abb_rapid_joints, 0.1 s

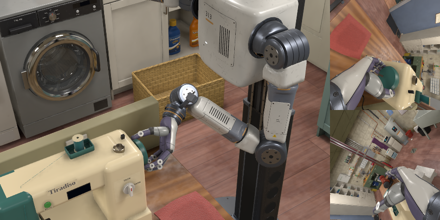R joints 90 53 -41 134 -127 89 -23, 497 -155 1496, 67 74 -4, 70 -66 -28, 96, tips 15 -12 123, 21 106 124, 4 106 125, -13 107 122, -28 104 102. L joints 0 4 -39 127 127 89 -3, 489 133 1085, 100 -3 -1, -1 -71 71, 72, tips 16 -4 125, 21 -91 125, 3 -90 125, -12 -86 122, -27 -85 110. Torso joints 820. Camera 966 1081 2030, -41 -69 -60, -85 53 -3
T_ROB_R: MoveAbsJ [89.8,53.0,-41.0,133.7,-127.0,88.9,-22.5], vmax, fine, tool0;
T_ROB_R: g_MoveTo 96.0;
T_ROB_R: Set_thumb [14.9,-12.0,123.1];
T_ROB_R: Set_index [21.1,105.6,124.2];
T_ROB_R: Set_middle [3.9,106.3,125.3];
T_ROB_R: Set_ring [-12.5,106.7,121.6];
T_ROB_R: Set_little [-28.1,104.4,102.2];
T_ROB_L: MoveAbsJ [0.5,3.6,-39.4,127.5,126.7,88.8,-2.5], vmax, fine, tool0;
T_ROB_L: g_MoveTo 72.1;
T_ROB_L: Set_thumb [15.8,-3.9,124.7];
T_ROB_L: Set_index [20.7,-91.4,125.3];
T_ROB_L: Set_middle [3.5,-90.5,125.4];
T_ROB_L: Set_ring [-12.4,-85.9,121.6];
T_ROB_L: Set_little [-26.9,-84.7,110.4];
Set_torso [819.9];

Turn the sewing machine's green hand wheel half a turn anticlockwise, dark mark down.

T_ROB_R: MoveAbsJ [89.8,52.9,-41.1,133.8,-127.2,89.0,-22.5], vmax, fine, tool0;
T_ROB_L: MoveAbsJ [1.4,4.9,-40.5,127.2,127.2,90.0,-1.2], vmax, fine, tool0;
T_ROB_L: g_MoveTo 57.4;
T_ROB_L: Set_thumb [16.8,-31.9,121.7];
T_ROB_L: Set_index [20.7,-74.4,125.3];
T_ROB_L: Set_middle [4.5,-82.5,124.4];
T_ROB_L: Set_ring [-12.4,-86.4,121.6];
T_ROB_L: Set_little [-27.6,-87.7,109.4];
